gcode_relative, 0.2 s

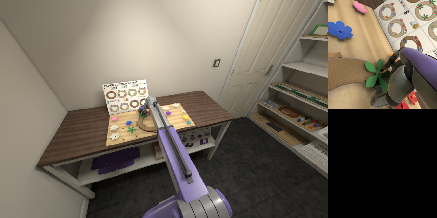R 831 21 37, -1 -2 -100, 84 54 -2, 25, tips 16 17 107, 16 79 105, 6 36 87, -8 32 78, -18 32 70. Base. Camera 36 138 735, 72 -30 -62, -38 -92 0

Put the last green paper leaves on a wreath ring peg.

G91 G1 X-0.8 Y1.2 Z10.7 A0.0 B0.1 C-0.5 S25.4
M100 (little) -0.3 -0.4 1.2
